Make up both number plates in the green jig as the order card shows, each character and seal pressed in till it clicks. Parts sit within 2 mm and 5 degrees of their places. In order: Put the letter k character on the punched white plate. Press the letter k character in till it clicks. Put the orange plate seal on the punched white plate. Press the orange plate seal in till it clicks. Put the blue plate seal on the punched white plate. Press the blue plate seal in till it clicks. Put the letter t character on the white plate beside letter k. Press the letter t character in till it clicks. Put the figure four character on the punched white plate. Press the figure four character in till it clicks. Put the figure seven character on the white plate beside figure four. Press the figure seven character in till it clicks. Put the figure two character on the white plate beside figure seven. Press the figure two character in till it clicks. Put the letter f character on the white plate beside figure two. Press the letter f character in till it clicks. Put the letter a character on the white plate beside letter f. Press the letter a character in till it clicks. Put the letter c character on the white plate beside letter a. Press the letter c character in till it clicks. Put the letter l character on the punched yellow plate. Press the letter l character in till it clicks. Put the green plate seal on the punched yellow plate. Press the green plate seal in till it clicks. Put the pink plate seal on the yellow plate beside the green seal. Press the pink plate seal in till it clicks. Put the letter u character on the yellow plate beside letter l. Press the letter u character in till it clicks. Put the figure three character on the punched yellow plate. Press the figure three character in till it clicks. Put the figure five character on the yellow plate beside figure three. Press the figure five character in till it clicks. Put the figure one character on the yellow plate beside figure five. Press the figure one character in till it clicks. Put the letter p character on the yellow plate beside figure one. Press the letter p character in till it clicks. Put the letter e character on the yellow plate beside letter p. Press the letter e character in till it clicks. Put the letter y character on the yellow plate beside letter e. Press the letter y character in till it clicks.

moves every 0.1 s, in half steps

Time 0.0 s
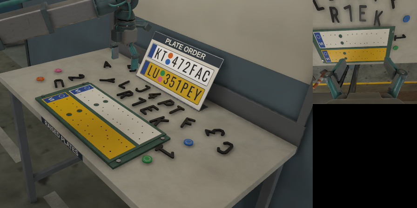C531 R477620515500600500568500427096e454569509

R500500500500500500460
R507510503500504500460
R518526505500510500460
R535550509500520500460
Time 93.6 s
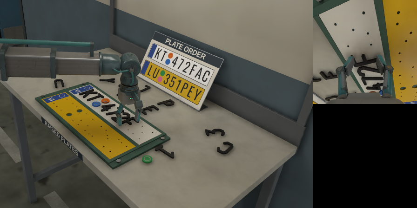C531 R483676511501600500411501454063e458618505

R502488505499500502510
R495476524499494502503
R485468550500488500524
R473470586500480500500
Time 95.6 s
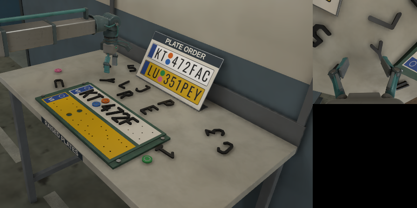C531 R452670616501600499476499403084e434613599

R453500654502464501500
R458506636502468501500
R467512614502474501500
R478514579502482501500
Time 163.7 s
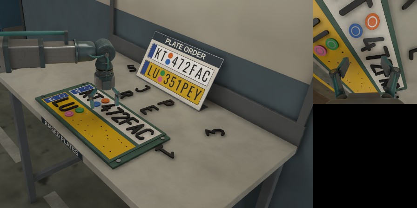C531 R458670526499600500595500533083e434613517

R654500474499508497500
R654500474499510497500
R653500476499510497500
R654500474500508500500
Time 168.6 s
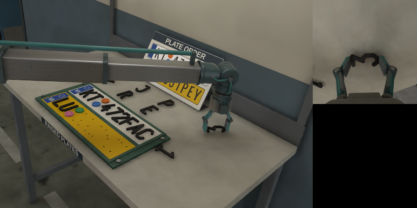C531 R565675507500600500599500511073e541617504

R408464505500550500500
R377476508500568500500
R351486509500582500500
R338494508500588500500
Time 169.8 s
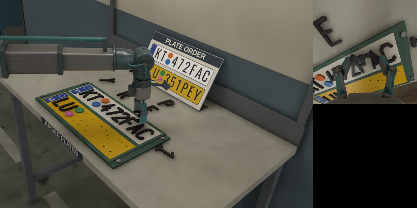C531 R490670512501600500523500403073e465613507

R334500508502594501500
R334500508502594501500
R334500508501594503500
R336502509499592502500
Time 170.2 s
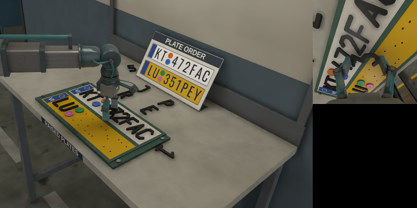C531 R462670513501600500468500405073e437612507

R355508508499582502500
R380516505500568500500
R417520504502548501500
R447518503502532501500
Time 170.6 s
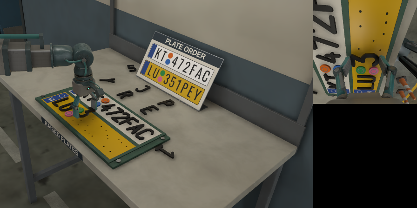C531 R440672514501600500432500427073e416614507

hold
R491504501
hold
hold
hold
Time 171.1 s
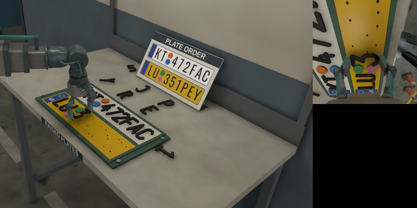C531 R437673515500600500427500432073e413615507

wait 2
R500508500
R499514502500502500500
R499518502
R500516500
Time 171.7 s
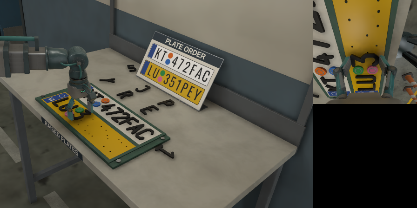C531 R436675515500600500427500432073e413617507

R500514500
R498514499
hold
hold
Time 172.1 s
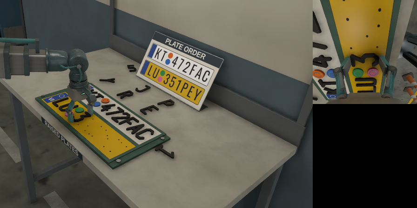C531 R436677515500600500427500432073e413618507

R500502500
hold
hold
R500502500500500500510
R500502500500500500508
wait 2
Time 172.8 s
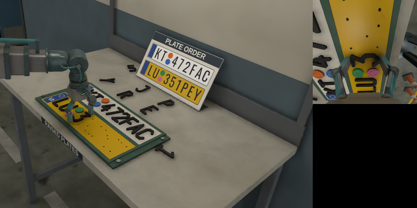C531 R436678515500600500427500432081e412619507

hold
hold
R500494500
R500482500
R500478500
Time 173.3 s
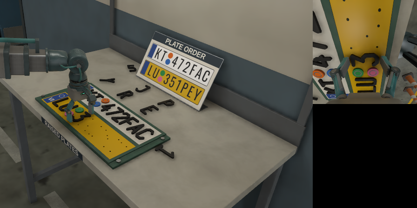C531 R436677515500600500427500432081e412618507

hold
R499494502
hold
R500500500500500500479
R500500500
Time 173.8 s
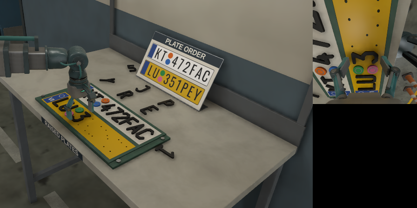C531 R436675515500600500427500432081e412616507

hold
hold
hold
hold
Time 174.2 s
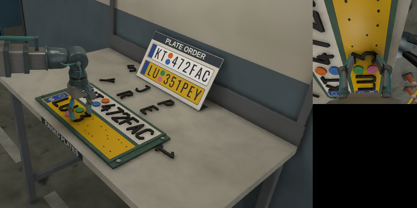C531 R436675515500600500427500432060e412616507

hold
R500506500
R500514500
R500524500
R500530500
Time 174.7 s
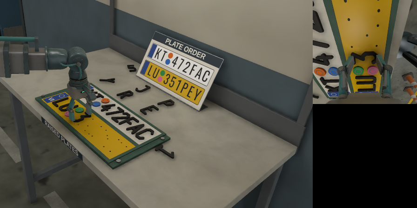C531 R436675515500600500427501432061e412617507

R500530500
hold
hold
R502508501
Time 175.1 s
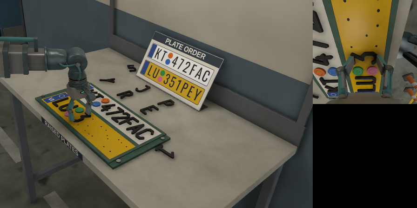C531 R436676515501600501427501432063e412617507

R502488505499500502510
R510476525499500502503
R515468551500500500522
R525470589
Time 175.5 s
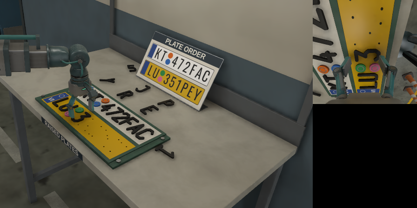C531 R437674517500600500427500432074e414615510

R535482621
R543492643
R545496655
R547498660500500500500
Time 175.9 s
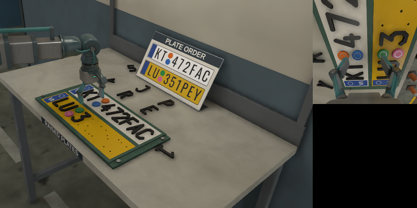C531 R444670540500600500427500432083e421613529

R549500663500498500500
R549500663500494500500
R549500663502486501500
R547500662502468501500
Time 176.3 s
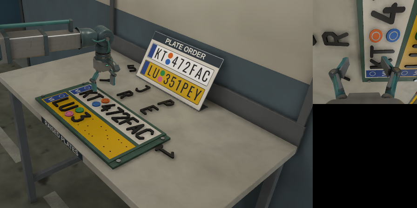C531 R452670568500600499429500430083e431613555

R547500662502448501500
R547500662500434500500
R549500663500430500500
R549500663500430500500
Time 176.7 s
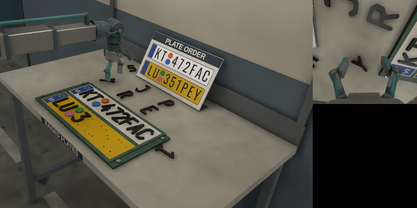C531 R461670596500600499456499410083e441613580

R547500660502430501500
R547500662502430501500
R546500657502430501500
R542506641503438499500
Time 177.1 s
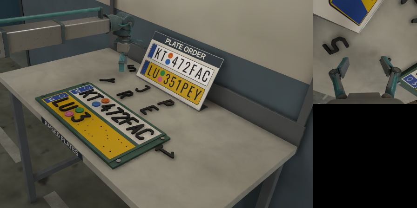C531 R469670623500600499496499400083e451613606

R534512616501448498500
R523514580501464498500
R515512551500478500500
R508508524
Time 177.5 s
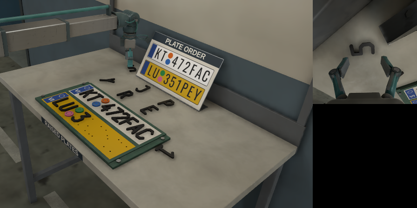C531 R474672639500600499521499402083e456615622

R503504510502496501500
R501502503
hold
hold
hold
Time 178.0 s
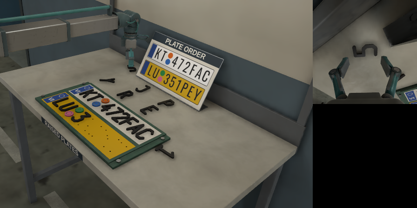C531 R474673641500600500523500403083e456615623

hold
R501512498500498500500
R503524499500496500500
R503532497500494500500
R503534499
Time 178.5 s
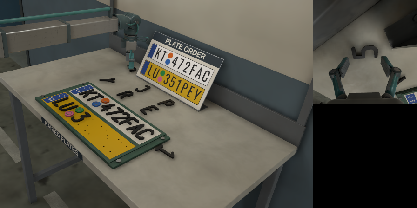C531 R474675640500600500524500403083e457618622

R501530498
R500524500
hold
hold
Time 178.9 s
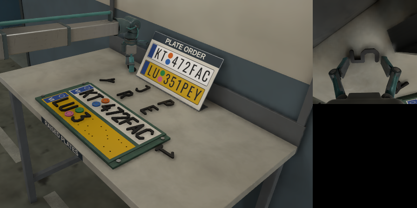C531 R475680640500600500526500403083e457622622

R500502500
R500502500500500500460
R500500500500500500460
R500500500500500500460
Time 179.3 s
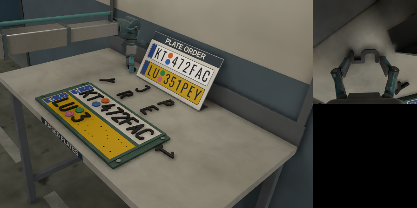C531 R475680640500600500526500403074e457622622

R500500500500500500460
R500500500500500500490
R500500500500500500490
R500500500500500500490
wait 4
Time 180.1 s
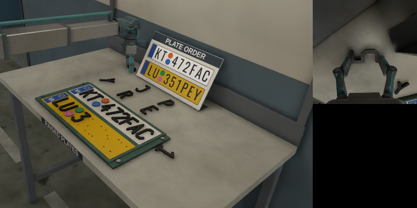C531 R475680640500600500526500403073e457622622

R500478500
R497458497
R483448483500506500500
R463450462500512500500
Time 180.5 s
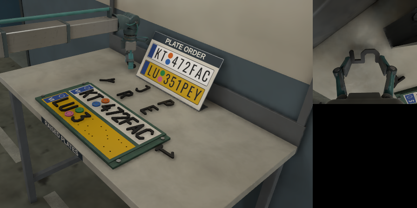C531 R474675639500600500525500403073e456617622

R441464432500520500500
R425476406500526500500
R416486384500530500500
R416494369500534500500
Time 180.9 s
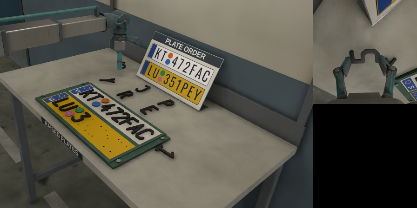C531 R461670623500600501509500400073e445613608

R421498360500536500500
R430500353499536502500
R441500348497536501500
R450500346497536501500
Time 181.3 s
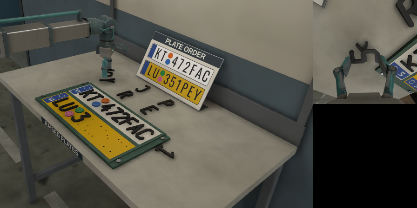C531 R450670601500600501490501400073e431613584

R457500344498536499500
R465500343500536500500
R472500341500536500500
R479500339500536500500
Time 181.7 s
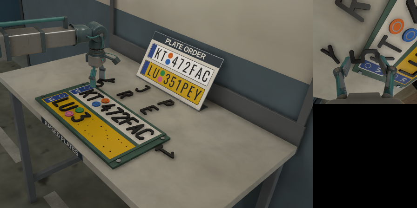C531 R443670571500600501467501406073e423612559

R483500339498536499500
R489500339498536499500
R494500339497536501500
R498500338499536502500
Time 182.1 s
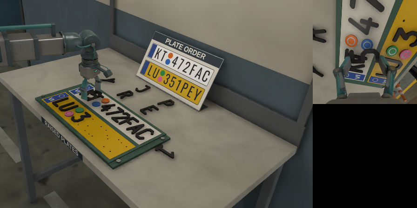C531 R441670547500600500450500414073e419612534

R503500338500536500500
R506502341498534499500
R507508359498530499500
R509516383498526499500
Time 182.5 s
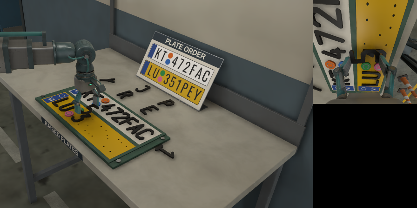C531 R442670517500600501432501427073e418613511

R508518419498518499500
R505518448498512499500
hold
R502506490
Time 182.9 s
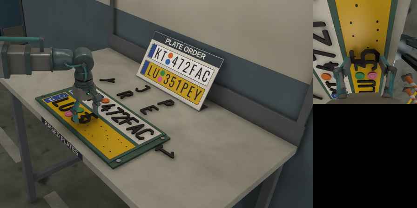C531 R443673509500600500427500432073e418615502

hold
hold
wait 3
R498506499
R496514500
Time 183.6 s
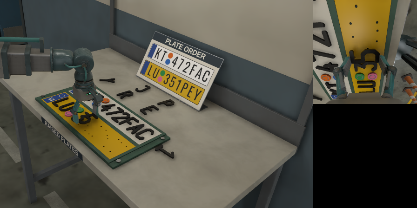C531 R443674508500600500427500432073e418615502

R496518500
R497518501
R500516500
R500514500
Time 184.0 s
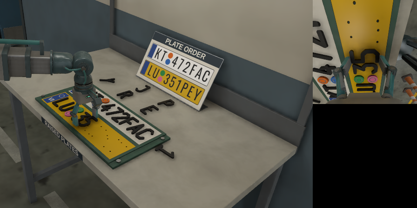C531 R442677508501600500427500432073e418618502

hold
R500504500
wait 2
R500502500500502500510
R500502500500502500508
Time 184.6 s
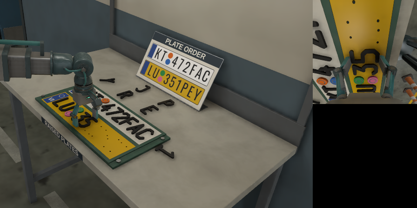C531 R442677508501600500427500432073e418619502

hold
hold
hold
hold
R500492500
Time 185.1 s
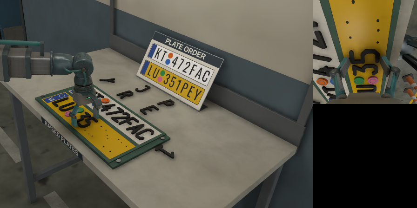C531 R442678508501600500426500432081e418619502

R500482500
R504478495
R511484487
R515492484
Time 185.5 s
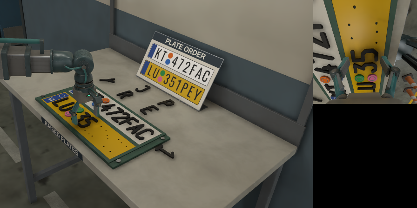C531 R443675508501600500426500432081e418616502

hold
R506500496
hold
R501500498500500500479
hold
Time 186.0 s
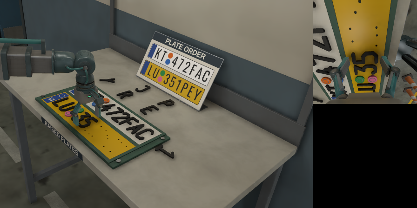C531 R444674506501600500426500432081e420616501

R500500500
hold
hold
hold
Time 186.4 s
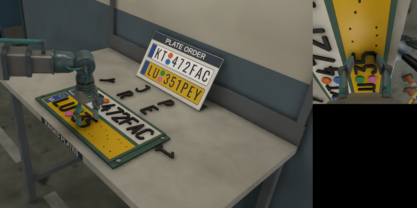C531 R444674506500600500426500432060e420616501

R500504500
R500510500
R500518500
R500526500
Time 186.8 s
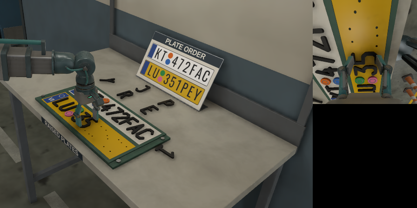C531 R444675506501600500426500432061e420617501

R500530500
R500530500
hold
hold
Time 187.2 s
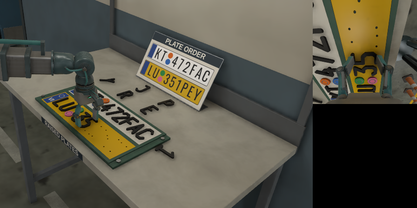C531 R444676506501600500426501432063e420617500

R502506501
R504486500499500502510
R523468492499498502504
R544454481500498500460
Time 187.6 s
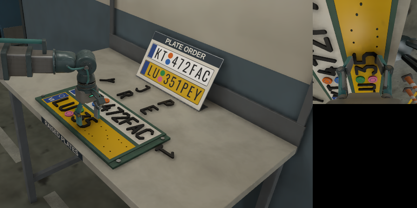C531 R446673505500600500427500432068e421616500

R576456463500498500460
R604470452500498500460
R625484443500498500460
R635492439500496500466
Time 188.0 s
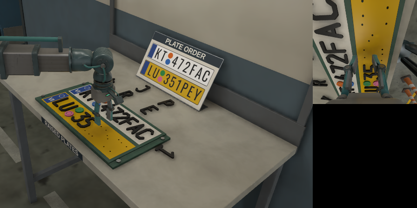C531 R464668497500600500428500431032e436611495

R639498436
R641500435500496500500
R641500435
R641500435498496499500
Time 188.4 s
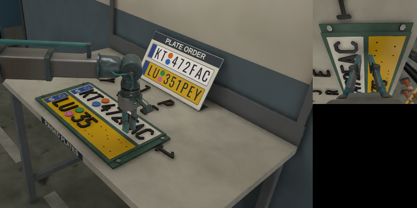C531 R488667486500600500429500430019e460610485

R641500435
R637502435498496499500
R621506442
R600512453
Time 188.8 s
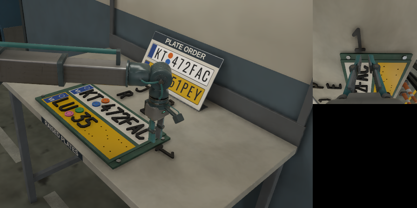C531 R510668476500600500430500428019e483611476

R570514469
R544512481
R521508489
hold
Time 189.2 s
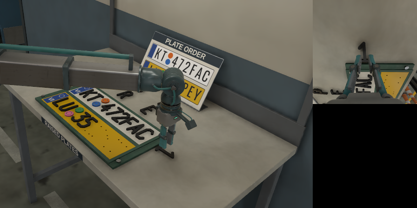C531 R518670472500600500430500428019e492613473

hold
hold
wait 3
R501512503500498500500
R500526504500496500500
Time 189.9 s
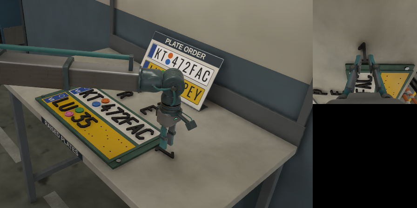C531 R518671472500600499431500428019e493613473

R500536504
R499538502500496500500
R499534502
R500528500
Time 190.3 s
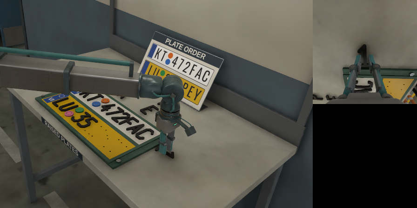C531 R518677473500600499432500426019e493618473

R500516500
R500508500
hold
R500500500500500500481
R500500500
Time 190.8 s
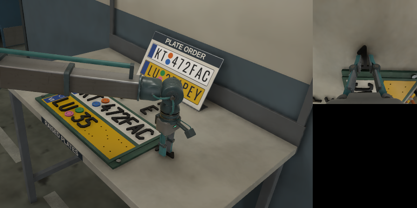C531 R518679473500600499432500426019e493620473

hold
hold
hold
hold
